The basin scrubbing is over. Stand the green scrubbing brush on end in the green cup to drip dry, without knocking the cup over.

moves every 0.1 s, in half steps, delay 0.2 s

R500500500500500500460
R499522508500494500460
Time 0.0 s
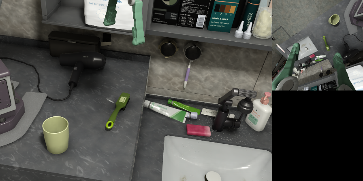C537 R500580410500600500439500579100

R498556523500488500460
R497582536500482500463
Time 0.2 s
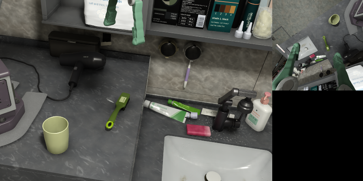C537 R500581411500600500438500578087

R496592542500478500500
R497596545500476500500
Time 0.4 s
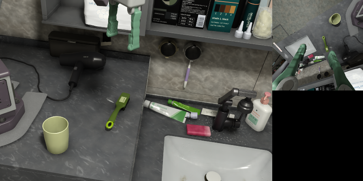C537 R500591414500600500433500574050

R496598549500476500500
R496596549501478498500
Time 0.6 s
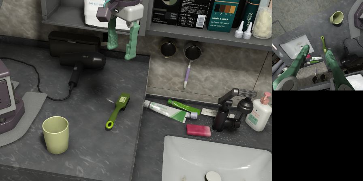C537 R500601419499600500426500567050

R496598549501478498500
R496598547500476500500
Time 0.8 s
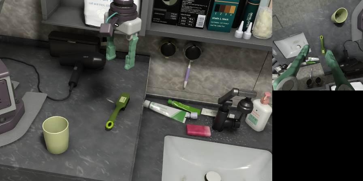C537 R499612425500600500421500561050

R496596547500476500500
R495596544501478498500
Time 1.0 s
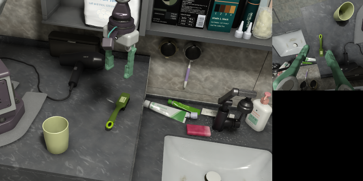C537 R499623430500600499415500553050

R496598542503478499500
R497600536502478501500
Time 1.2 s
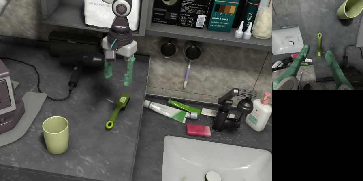C537 R499631434500600499412500547050

R497600531500478500500
R498592523501482498500
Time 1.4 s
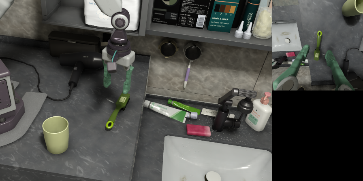C537 R498645439499600500408499538050

R500584515501486498500
R501558507
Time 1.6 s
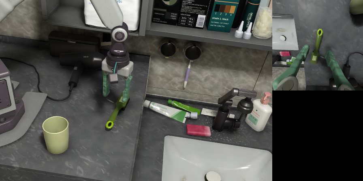C537 R498655442500600500405500531050

R499524502500498500500
hold
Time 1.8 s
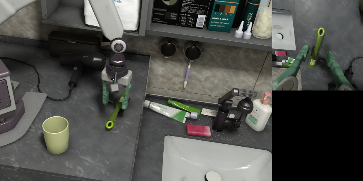C537 R498663443500600500404500528050

hold
hold
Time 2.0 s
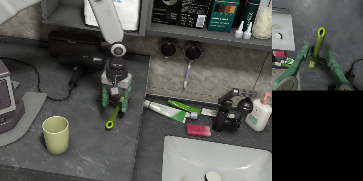C537 R498663443500600500404500528050

R500504500
R500526500
R503548499
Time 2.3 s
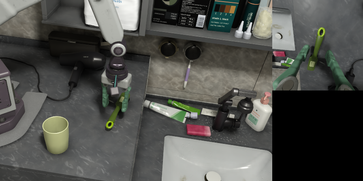C537 R498663443500600500404500528050

R503552499
R500542500
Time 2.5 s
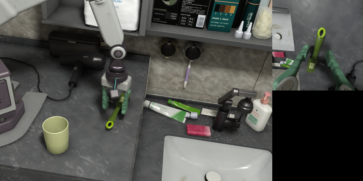C537 R498669443500600500404500528050

R500522500
hold
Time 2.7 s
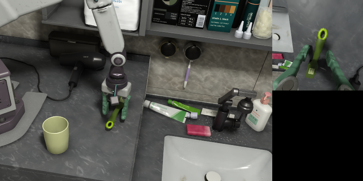C537 R498673442500600500404500528050

hold
R500500500500500500460
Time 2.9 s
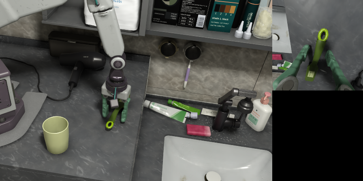C537 R498674442500600500404500528050

R500500500500500500460
R500500500500500500460
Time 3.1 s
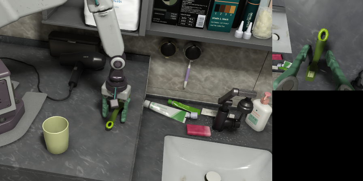C537 R498674442500600500404500528047

R500500500500500500467
hold
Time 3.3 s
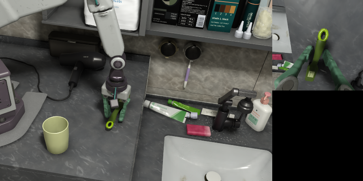C537 R498674442500600500404500528013

hold
hold
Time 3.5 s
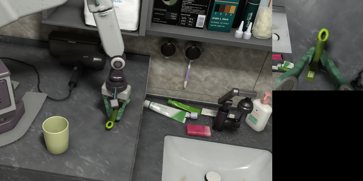C537 R498674442500600500404500528011

hold
R494470495489500504500
R487438490477500507500
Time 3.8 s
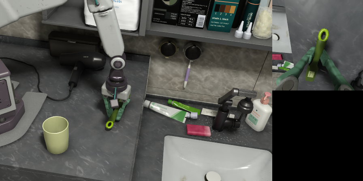C537 R498674442500600500404500528011

R481426483467500509500
R478430477465500510500
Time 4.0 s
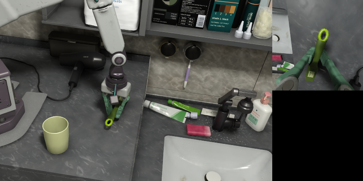C537 R497668441497600492404500528011

R474432471465500510500
R468432468462500511500
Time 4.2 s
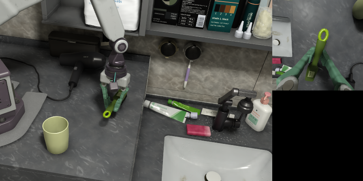C537 R494660439494597478404500528011

R465434466462500511500
R465436466464500512500
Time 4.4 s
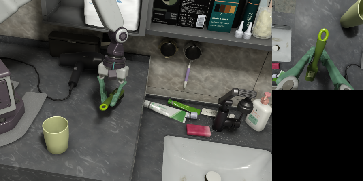C537 R492654436491595469404500528011

R462440463464500512500
R460442462462500511500
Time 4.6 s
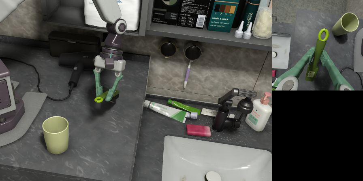C537 R487645431486587453404500528011

R458442461462500511500
R456442461465500510500
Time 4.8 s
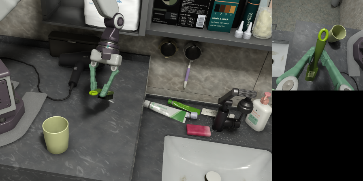C537 R483638427483579441404500528011

R454446457465500510500
R454448457462502511500
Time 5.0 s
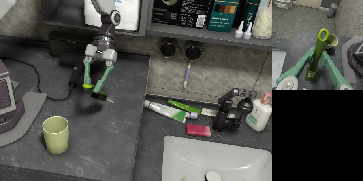C537 R478632423481569431404500527011

R452452456462502511500
R450456455464500512500
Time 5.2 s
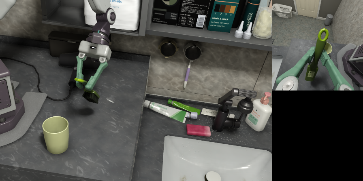C537 R474628419479561424404501527011

R447462452464500512500
R443468450462500511500
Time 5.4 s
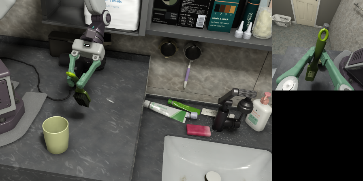C537 R468621413476546415404500528011

R444484453465500510500
R451500458469502510500
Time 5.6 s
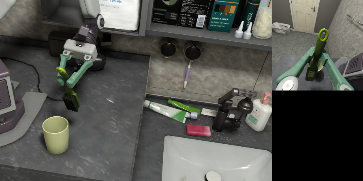C537 R461618408474532409404500527011

R469504475481502507500
hold
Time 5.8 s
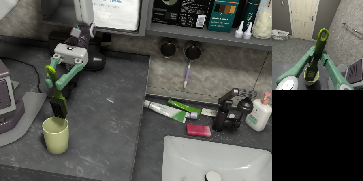C537 R456618403473520406404500527011

R500500500
R502500501501500498500
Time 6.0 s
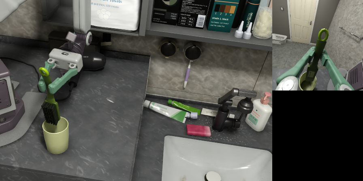C537 R455618402473517405404499528011

hold
hold
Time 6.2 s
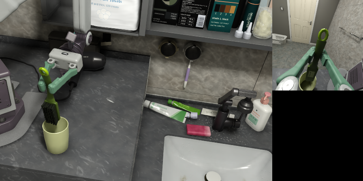C537 R455618402473517405404500528011

R502524501
R504548502
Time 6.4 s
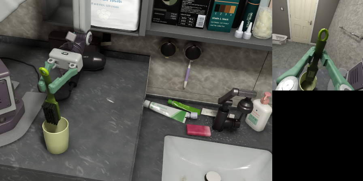C537 R455618402473518405404500528011

R503562503
R501564503
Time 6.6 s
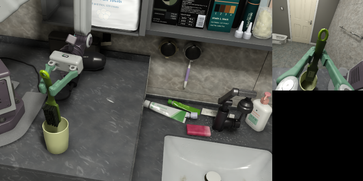C537 R455623402473517405404500528011

R499562502
R499558502
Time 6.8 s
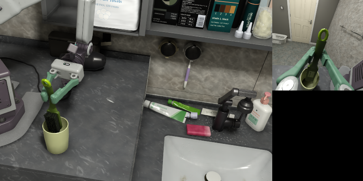C537 R455628403473517405404500528011

R501550503
R502538501
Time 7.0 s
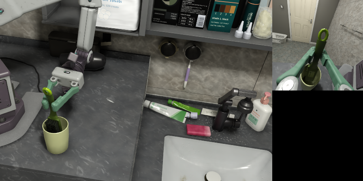C537 R455635403473517405404500528011

R500530500
R499524502
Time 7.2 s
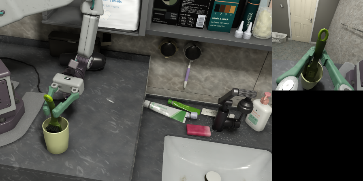C537 R456641403473517405404500527011

R499514502
R500504500
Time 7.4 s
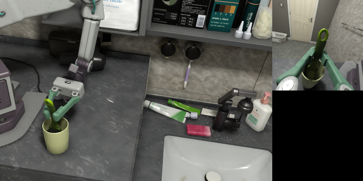C537 R456644403473518405404500528011

hold
hold
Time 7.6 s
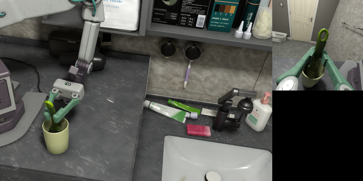C537 R456644403473518405404500527011

R500500500500500500531
hold
hold
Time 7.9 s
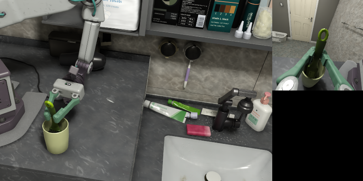C537 R456644403473518405404500528011

hold
hold
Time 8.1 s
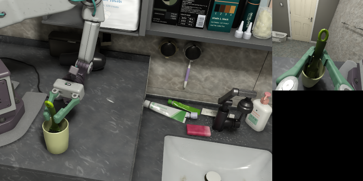C537 R456644403473518405404500527030

hold
R501496503
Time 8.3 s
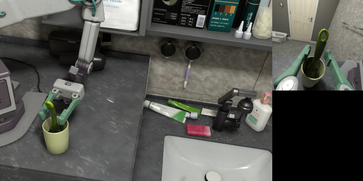C537 R456644403473518405404500527042

R504478515
R507456527
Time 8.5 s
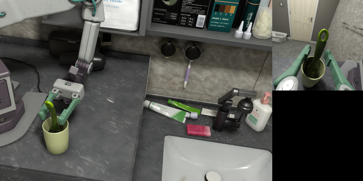C537 R456644403473518405404500528042

R510440531
R510428531
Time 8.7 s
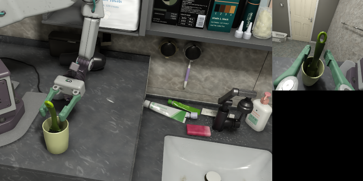C537 R456639406473518405404500527042

R507420527
R506414520
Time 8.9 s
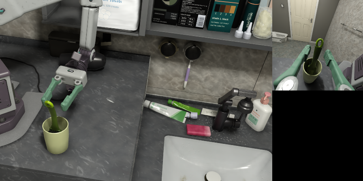C537 R458631410473518405404500527042

R506416516
R503428512
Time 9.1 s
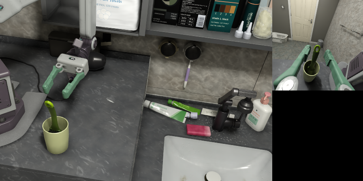C537 R458622412473518405404500527042

R501456507
hold
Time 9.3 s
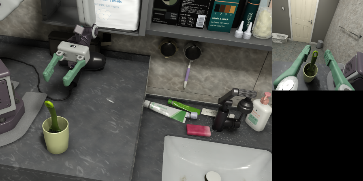C537 R459614414473519406404500528042

hold
hold
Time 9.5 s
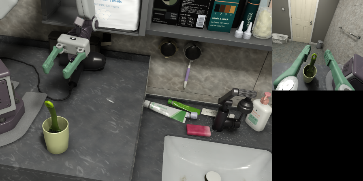C537 R458612414473518406404500528042

hold
hold
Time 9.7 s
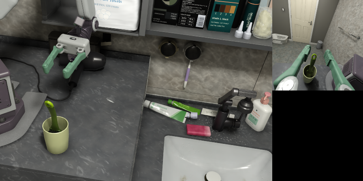C537 R459612414473518405404500528042

hold
hold
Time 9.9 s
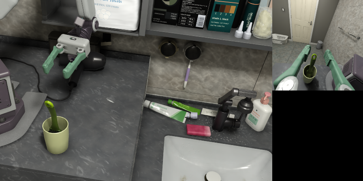C537 R459612414473518405404500528042

hold
hold
